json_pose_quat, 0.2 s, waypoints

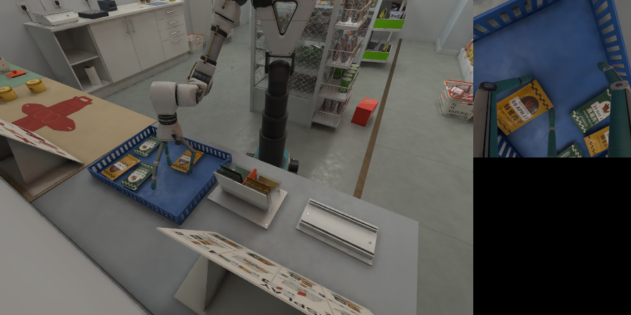R 573 -309 22, 17 -3 -99, 32 -94 9, 135, tips 0 -56 200, 95 55 195, -48 27 200. Base. Camera 1067 83 617, -71 -21 -68, -26 97 -3
{"arm": {"position": [0.573, -0.309, 0.022], "rotation": [0.030, 0.983, 0.165, 0.081], "gripper": 0.135, "thumb": [0.000, -0.056, 0.200], "index": [0.095, 0.055, 0.195], "middle": [-0.048, 0.027, 0.200]}, "base": [0.000, 0.000, 0.000]}

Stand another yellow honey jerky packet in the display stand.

{"arm": {"position": [0.573, -0.309, 0.023], "rotation": [0.030, 0.982, 0.165, 0.082], "gripper": 0.127, "thumb": [0.000, -0.049, 0.200], "middle": [-0.036, 0.021, 0.200]}}
